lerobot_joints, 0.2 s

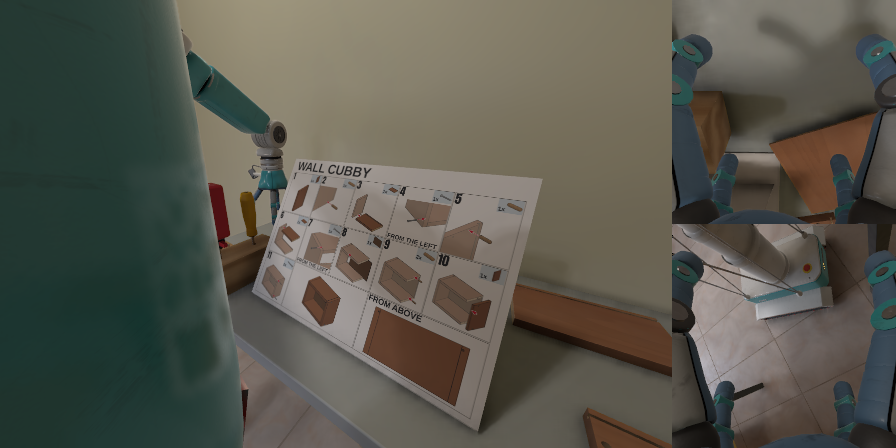R joints 21 68 -26 81 113 -97 67, 352 -417 94, -29 63 -72, 37 -62 -69, 126, tips 0 -72 123, 72 0 123, 0 72 123, -72 0 123. L joints 47 98 -84 65 119 -60 -140, 311 737 101, 1 1 -100, 36 93 1, 120, tips 0 67 123, 67 0 123, 0 -66 123, -67 0 123. Torso joints 502. Base. Head 59 21. Camera 123 80 316, 48 81 -35, 86 -51 0
{"right_j1.pos": 21.2, "right_j2.pos": 68.0, "right_j3.pos": -25.6, "right_j4.pos": 81.3, "right_j5.pos": 113.0, "right_j6.pos": -96.8, "right_j7.pos": 67.5, "right_grip.pos": 100, "right_thumb_x.pos": 0.0, "right_thumb_y.pos": -71.8, "right_thumb_z.pos": 122.7, "right_index_x.pos": 72.0, "right_index_y.pos": 0.0, "right_index_z.pos": 123.1, "right_middle_x.pos": 0.0, "right_middle_y.pos": 72.0, "right_middle_z.pos": 123.0, "right_ring_x.pos": -71.7, "right_ring_y.pos": 0.0, "right_ring_z.pos": 123.1, "left_j1.pos": 46.9, "left_j2.pos": 97.7, "left_j3.pos": -84.4, "left_j4.pos": 65.2, "left_j5.pos": 119.1, "left_j6.pos": -59.7, "left_j7.pos": -140.1, "left_grip.pos": 95, "left_thumb_x.pos": 0.0, "left_thumb_y.pos": 66.8, "left_thumb_z.pos": 123.5, "left_index_x.pos": 66.5, "left_index_y.pos": 0.0, "left_index_z.pos": 123.2, "left_middle_x.pos": 0.0, "left_middle_y.pos": -66.2, "left_middle_z.pos": 123.4, "left_ring_x.pos": -67.0, "left_ring_y.pos": 0.0, "left_ring_z.pos": 123.3, "t1.pos": 501.8, "forward.pos": 0.0, "left.pos": 0.0, "turn_left.pos": 0.0, "pan.pos": 59.5, "tilt.pos": 20.5}

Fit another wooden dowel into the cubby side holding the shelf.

{"right_j1.pos": 21.2, "right_j2.pos": 68.0, "right_j3.pos": -25.6, "right_j4.pos": 81.3, "right_j5.pos": 113.0, "right_j6.pos": -96.8, "right_j7.pos": 67.5, "right_grip.pos": 100, "right_thumb_x.pos": 0.0, "right_thumb_y.pos": -72.8, "right_thumb_z.pos": 122.7, "right_index_x.pos": 72.1, "right_index_y.pos": 0.0, "right_index_z.pos": 123.1, "right_middle_x.pos": 0.0, "right_middle_y.pos": 71.2, "right_middle_z.pos": 122.7, "right_ring_x.pos": -72.0, "right_ring_y.pos": 0.0, "right_ring_z.pos": 123.0, "left_j1.pos": 46.3, "left_j2.pos": 98.6, "left_j3.pos": -84.6, "left_j4.pos": 66.2, "left_j5.pos": 119.5, "left_j6.pos": -59.0, "left_j7.pos": -136.9, "left_grip.pos": 86, "left_thumb_x.pos": 0.0, "left_thumb_y.pos": 58.8, "left_thumb_z.pos": 123.5, "left_index_x.pos": 57.5, "left_index_y.pos": 0.0, "left_index_z.pos": 123.2, "left_middle_x.pos": 0.0, "left_middle_y.pos": -58.2, "left_middle_z.pos": 123.4, "left_ring_x.pos": -58.0, "left_ring_y.pos": 0.0, "left_ring_z.pos": 123.3, "t1.pos": 501.8, "forward.pos": -0.1, "left.pos": 0.0, "turn_left.pos": 0.0, "pan.pos": 59.4, "tilt.pos": 20.6}
